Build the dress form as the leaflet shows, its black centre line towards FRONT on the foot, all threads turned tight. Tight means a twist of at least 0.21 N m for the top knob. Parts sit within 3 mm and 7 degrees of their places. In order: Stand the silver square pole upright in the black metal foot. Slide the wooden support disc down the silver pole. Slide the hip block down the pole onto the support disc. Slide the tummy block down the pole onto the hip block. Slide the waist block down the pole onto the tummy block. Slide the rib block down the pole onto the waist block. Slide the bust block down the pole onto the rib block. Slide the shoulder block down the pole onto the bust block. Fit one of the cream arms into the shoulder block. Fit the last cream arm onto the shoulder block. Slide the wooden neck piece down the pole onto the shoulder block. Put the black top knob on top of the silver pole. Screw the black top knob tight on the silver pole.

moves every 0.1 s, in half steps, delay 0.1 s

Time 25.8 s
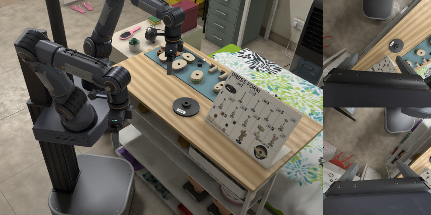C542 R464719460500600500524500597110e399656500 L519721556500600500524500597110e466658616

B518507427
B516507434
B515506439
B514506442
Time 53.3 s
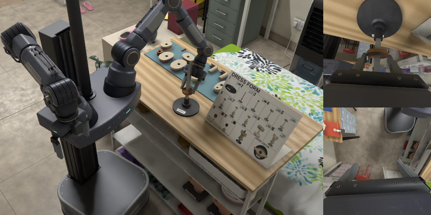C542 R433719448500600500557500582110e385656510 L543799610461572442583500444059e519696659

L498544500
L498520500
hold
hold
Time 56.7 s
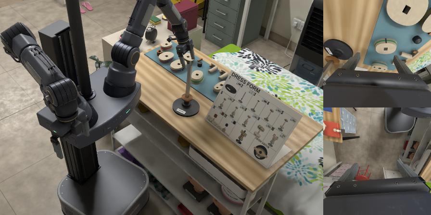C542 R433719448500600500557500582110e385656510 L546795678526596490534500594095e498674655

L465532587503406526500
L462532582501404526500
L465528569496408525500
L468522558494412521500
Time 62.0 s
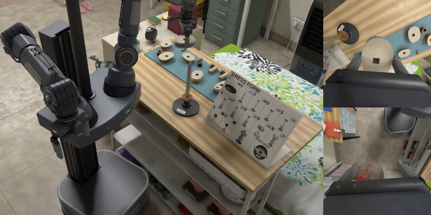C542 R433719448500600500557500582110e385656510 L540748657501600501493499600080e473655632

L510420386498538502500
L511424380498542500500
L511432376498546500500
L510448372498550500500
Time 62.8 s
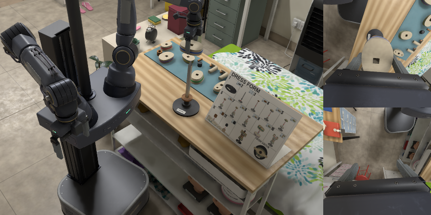C542 R433719448500600500557500582110e385656510 L544737612500600501555499583080e471656635

L500542490
L498518500
hold
hold
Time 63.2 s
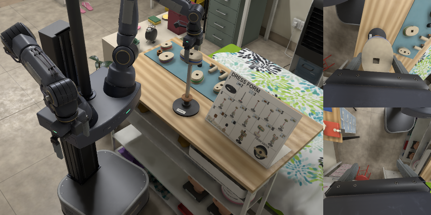C542 R433719448500600500557500582110e385656510 L544741611500600500556500583080e474656634

hold
hold
hold
L500500502
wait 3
L498504502500500500508
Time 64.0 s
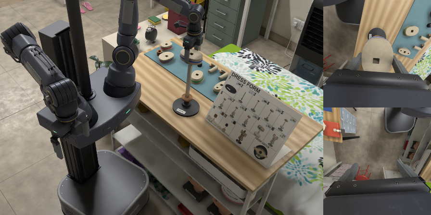C542 R433719448500600500557500582110e385656510 L544741612500600500556500583080e474656634

L497512505
L496526503
L498536502
L498542500
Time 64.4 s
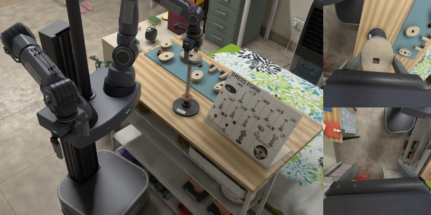C542 R433719448500600500557500582110e385656510 L544746612500600500556500583080e475656634

L498544502
L498550500
L498550500502500502500
L498536502511500514500
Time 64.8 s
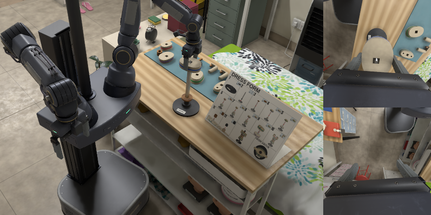C542 R433719448500600500557500582110e385656510 L544756612499600501556500583080e481657633

L496518503519500529500
L498508502525500536500
L496508501525500538500
L496508503525500538500
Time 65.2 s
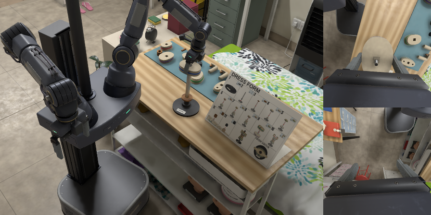C542 R433719448500600500557500582110e385656510 L543759612477596516556500583081e496660629

L496506503525500538500
L496506503525500538500
L494506501525500538500
L494506503525500538500
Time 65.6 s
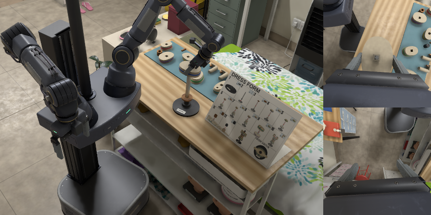C542 R433719448500600500557500582110e385656510 L543761612452582532556500583081e513668622

L496510503524500534500
L498530502511500516500e544536486
L498554500497502496500
L496580503
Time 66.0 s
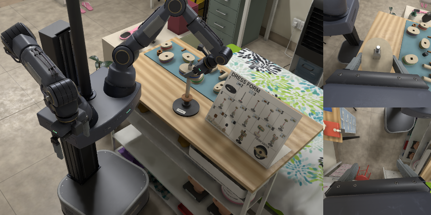C542 R433719448500600500557500582110e385656510 L543767613442572539556500583080e523676618

L498594500497500494500
L500602500
L500604500
L498602500
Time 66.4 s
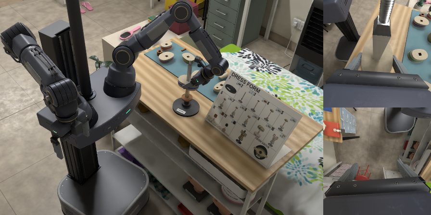C542 R433719448500600500557500582110e385656510 L543788613444573538556500583080e531685615

L498594500
L498568502
L498538502
L500512500
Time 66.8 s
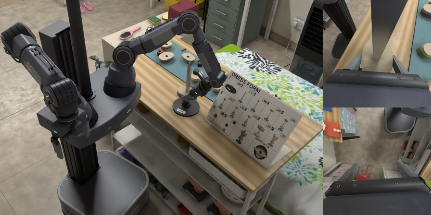C542 R433719448500600500557500582110e385656510 L543802613444573538556500583080e538694613

hold
L498502500
hold
L498498500
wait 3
L498500500500500500514
hold
hold
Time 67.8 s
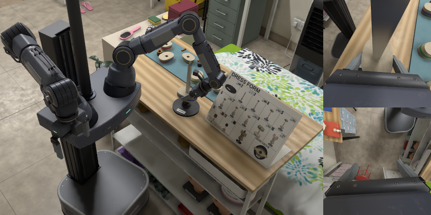C542 R433719448500600500557500582110e385656510 L543802613444573538556500583080e538695613

hold
hold
hold
L500498502
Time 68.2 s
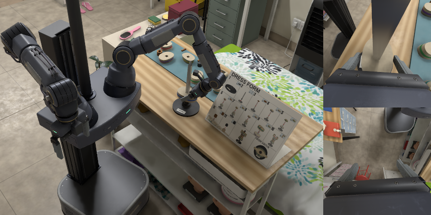C542 R433719448500600500557500582110e385656510 L543802613444573538556500583094e538695613

L504492497
L511484492
L520474484
L525464481
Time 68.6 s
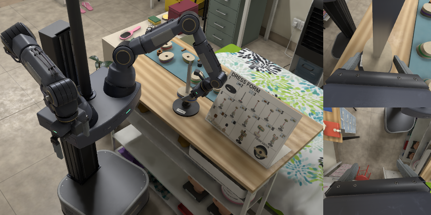C542 R433719448500600500557500582110e385656510 L545800611444573538556500583094e537694612

L534450476
L544436472500502500500
L554412482495510497500
L555392502492522491494
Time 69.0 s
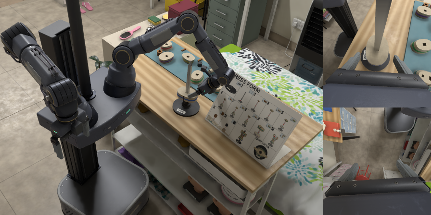C542 R433719448500600500557500582110e385656510 L554787606445574539558500581094e535690611

L550380528490528488500
L541378546490530488500
L535380563490532488500
L531388574490532490500
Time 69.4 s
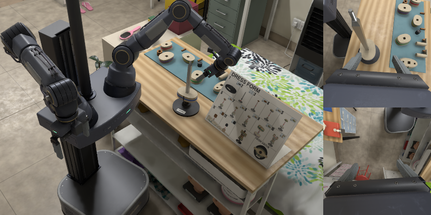C542 R433719448500600500557500582110e385656510 L564760616463582543576500565088e524676617

L529398584488534490500
L527406597484540489500
L521430608479546487500
L517452621476550488500
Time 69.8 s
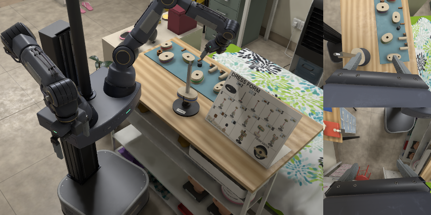C542 R433719448500600500557500582110e385656510 L570743636482590540591500541088e509667627

L510498624474554490500
L502540617474556492500
L494578603475552494500
L490600581477546498500
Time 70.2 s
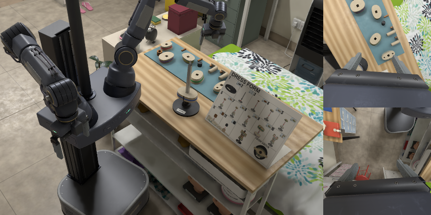C542 R433719448500600500557500582110e385656510 L571750656497596528600500509088e500664635

L485616566480540500500
L481624554482538501500
L479628544482534501500
L480630536484532501500e538554554
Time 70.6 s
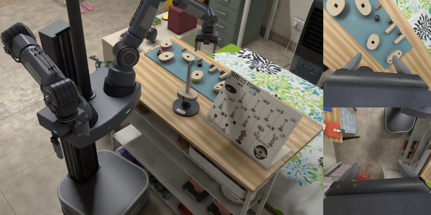C542 R433719448500600500557500582110e385656510 L568775668502599514598501482088e506670642

L481626528486530502500
L481618522486528502500
L484596515487526504500
L485570509489524504500
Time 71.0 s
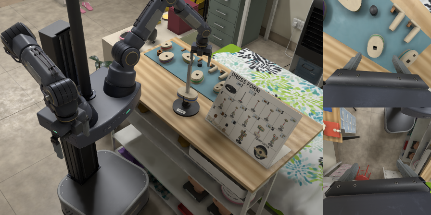C542 R433719449500600500557500582110e385656510 L564799673501600503593501463088e513683653

L492536501492518501500
L496512501
hold
hold
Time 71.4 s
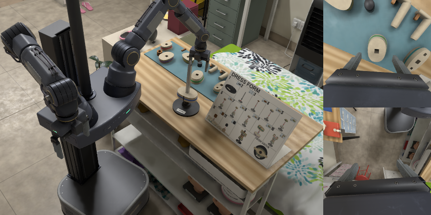C542 R433719449500600500557500582110e385656510 L563804673500600500590500456088e514687656

L498498498
hold
L498504500
L498516500
L498532500
L498544498500498502500
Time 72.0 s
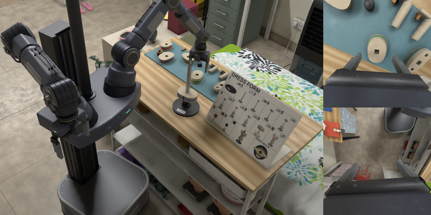C542 R433719448500600500557500582110e385656510 L563808673500600500590500456088e515689657

L500550498
L500550498
L498544500
L496530501
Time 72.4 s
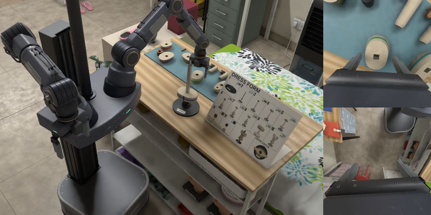C542 R433719449500600500557500582110e385656510 L563818673499600500590501457088e520696659

L498516500
L498506500
hold
hold
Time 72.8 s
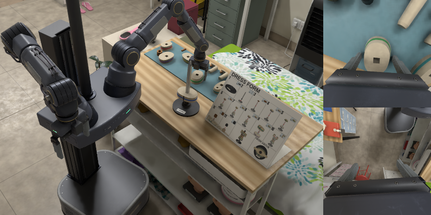C542 R433719449500600500557500582110e385656510 L563820673499600500590501457088e521698659

hold
hold
L498498498
hold
hold
hold
L498498500500500500480
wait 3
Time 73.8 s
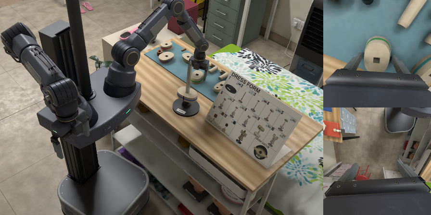C542 R433719449500600500557500582110e385656510 L563820673499600500590501457074e521698659

hold
hold
L498498500500500498493
L498498500500500498504
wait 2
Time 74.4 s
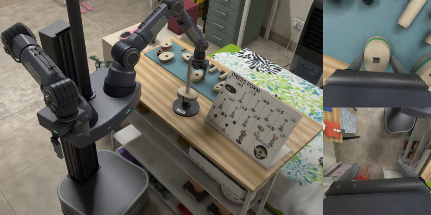C542 R433719449500600500557500582110e385656510 L563820673500600500590500457074e520697659

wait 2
L498494498
L498484498
L498468500
L498452500
L498434498500498500500
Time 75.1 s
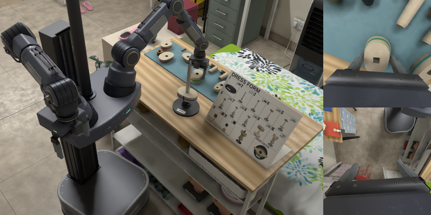C542 R433719449500600500557500582110e385656510 L563816673500600500590500457074e518693658

L497412496500494500500
L496390490500486500500
L490378477500476500500
L487372462500466500500
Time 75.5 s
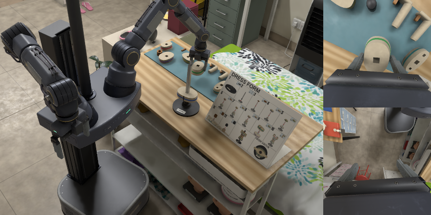C542 R433719449500600500557500582110e385656510 L563797672500600500593500463074e510680652

L483372448500460500500
L479378439498460502500
L476382431498458500500
L475388425500458500500
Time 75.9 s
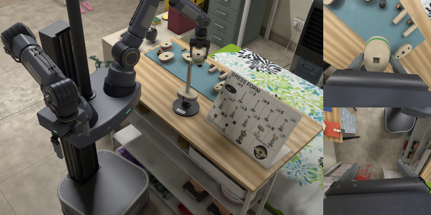C542 R433719448500600500557500582110e385656510 L560772661500600500599500489074e497665641

L474390419500454500500
L473394415498454502500
L472396411498452500500
L469400406500450500500
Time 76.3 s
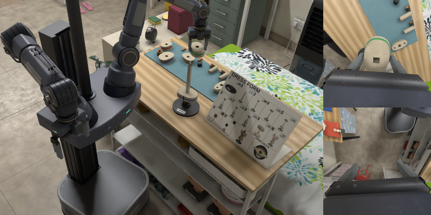C542 R433719448500600500557500582110e385656510 L554750644500600500598500522074e482657633

L469408404500448500500
L468418398498442500500
L467438394498436500500
L471476404498436502500
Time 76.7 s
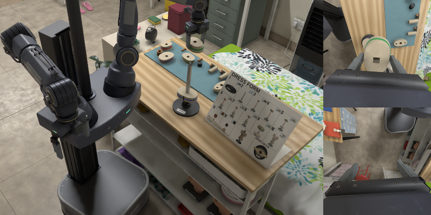C542 R433719448500600500557500582110e385656510 L548732625501600501582499557074e471655631

L479528427498442502500
L488564457498458500500
L495560485500478500500
L497536496
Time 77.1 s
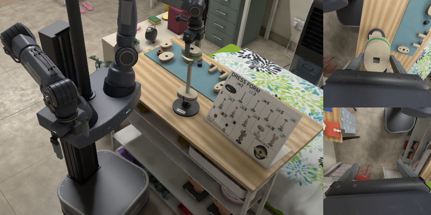C542 R433719448500600500557500582110e385656510 L544739611500600501556500583074e473655632

hold
hold
hold
hold
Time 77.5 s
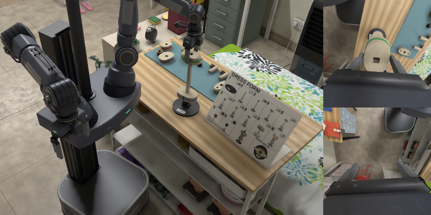C542 R433719448500600500557500582110e385656510 L544741611500600501556500583074e474655632

hold
L500500502
L501500504
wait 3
L496506501498500498508
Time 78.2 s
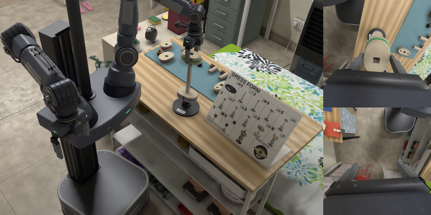C542 R433719448500600500557500582110e385656510 L544741612500600501556500583074e474655632

L494514501496500499500
L494526501
L498536500
L500544500
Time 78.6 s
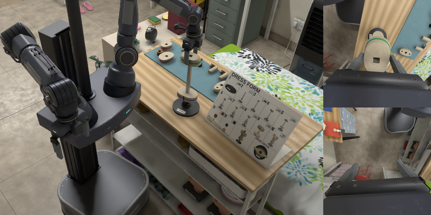C542 R433719448500600500557500582110e385656510 L544747612500600499556501583074e475655632

L500548500
L498548500502500502500
L498548502505500507500
L498534502513500518500
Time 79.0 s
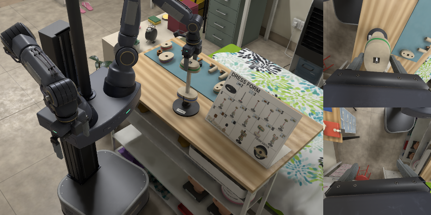C542 R433719448500600500557500582110e385656510 L544756612498600501556501583074e482657633

L500518500520500531500
L500508500525500538500e595536510
L498508500525500538500e596542505
L496508503525500538500
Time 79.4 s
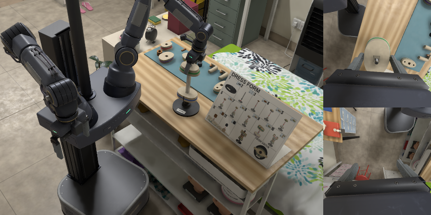C542 R433719448500600500557500582110e385656510 L544759612474595516556501583075e500664635

L498508500525500538500
L498508500527500538500
L498510500525500536500
L496510503522500535500
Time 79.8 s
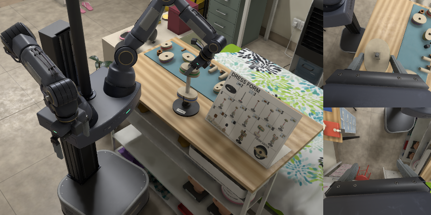C542 R433719448500600500557500582110e385656510 L544761612448578534556500583075e517674631

L496518501519500529500
L496542501508500513500
L496570501498500498500
L496588503495500493508
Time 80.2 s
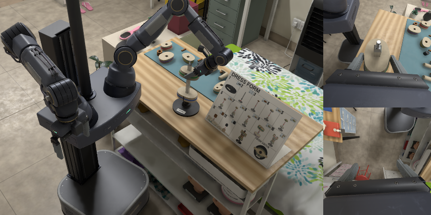C542 R433719448500600500557500582110e385656510 L544771612443572538556500583075e526682628

L498600502
L500606500e544560498
L500600500e542564499
L498570500
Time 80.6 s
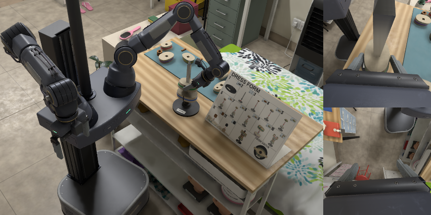C542 R433719448500600500557500582110e385656510 L544790612443573538556500583075e534693627

L498538500
L498512500
hold
hold
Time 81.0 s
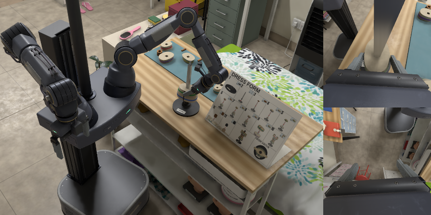C542 R433719448500600500557500582110e385656510 L544794611444573538556500583075e536696626

L498500500500500500500
hold
hold
hold
L498498500
hold
hold
hold
L498498500500500500513
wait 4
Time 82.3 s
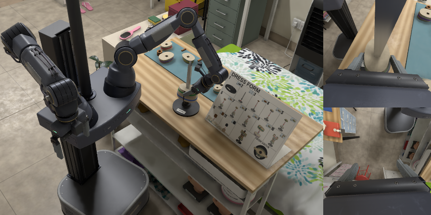C542 R433719448500600500557500582110e385656510 L544794611444573538556500583088e536696626

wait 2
L502496500
L507492495498500500500
L514480489
L522468484
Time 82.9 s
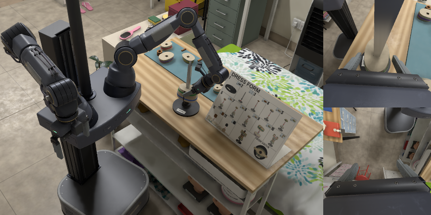C542 R433719448500600500557500582110e385656510 L546793610443573538556501583088e536695626

L533452478
L541442470
L542434474497480496500
L538430485497450492485
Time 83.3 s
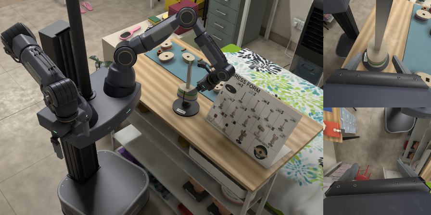C542 R433719448500600500557500582110e385656510 L553783606443574537555501583088e536693623

L526436512496426489500
L512448534496418487500
L498458557498418486500e445458571
L491466575500416486500
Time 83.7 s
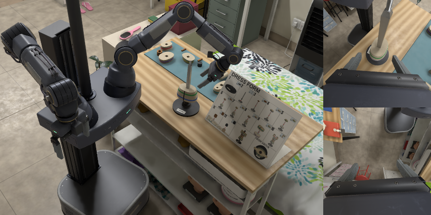C542 R433719448500600500557500582110e385656510 L558772609439579505508500600074e528686633

L485476588503416485500
L481484599505414485500
L476490608506414487500
L474496618508412488500
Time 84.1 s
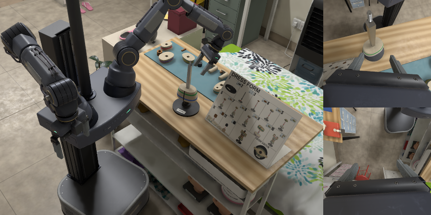C542 R433719448500600500557500582110e385656510 L555767627455585474450500587073e512676644

L473504625510414490500
L472510627513416492500
L468514630513416494500
L466518632515416495500
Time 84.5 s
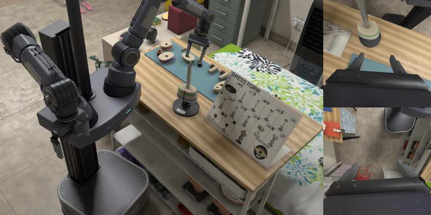C542 R433719448500600500557500582110e385656510 L549769656485591460406500535073e502671648

L466522630516418497500
L466526630514420500500
L464532632514420502500
L464534630515422503500e496522535
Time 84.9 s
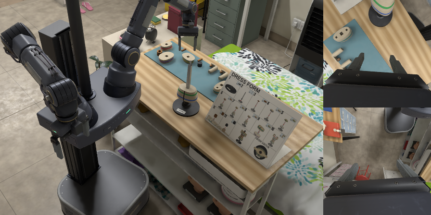C542 R433719448500600500557500582110e385656510 L543773679505594466401500485073e499672652

L462536631515422505500
L462538629513422506500
L461542627512422508500
L459546625510422510500
